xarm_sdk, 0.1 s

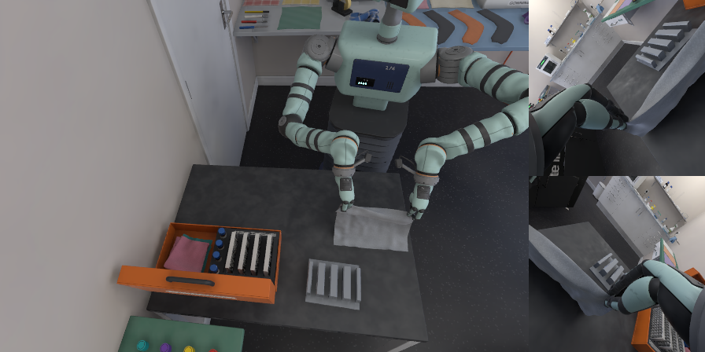R 591 -13 156, 3 1 -100, 96 27 3, 0, tips 13 31 105, 18 41 105, 4 41 105. L 551 186 137, 3 0 -100, -99 -12 -3, 0, tips 10 -36 105, 18 -40 105, 3 -44 106. Base. Camera 1118 -35 1010, -54 -25 -80, -32 94 -8
right.set_servo_cartesian([591.1, -13.0, 155.5, 178.2, -0.3, 105.8])
right.set_gripper_position(0)
right.move_thumb(12.6, 31.3, 104.7)
right.move_index(17.6, 41.1, 105.0)
right.move_middle(3.9, 41.0, 104.7)
left.set_servo_cartesian([551.2, 186.4, 137.4, -178.0, 0.0, -82.9])
left.set_gripper_position(0)
left.move_thumb(9.5, -35.9, 105.2)
left.move_index(17.7, -40.4, 105.0)
left.move_middle(3.3, -43.7, 105.8)
base.move(0.0, 0.0, 0.0)

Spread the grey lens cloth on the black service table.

right.set_servo_cartesian([567.2, -18.7, 139.9, 177.3, -0.4, 105.9])
right.move_thumb(14.9, 52.9, 95.7)
right.move_index(16.3, 28.2, 98.8)
right.move_middle(4.2, 35.0, 101.4)
left.set_servo_cartesian([530.1, 181.5, 123.8, -177.0, -0.3, -82.9])
left.move_thumb(15.7, -61.9, 94.1)
left.move_index(16.2, -26.3, 98.5)
left.move_middle(4.2, -36.0, 101.9)
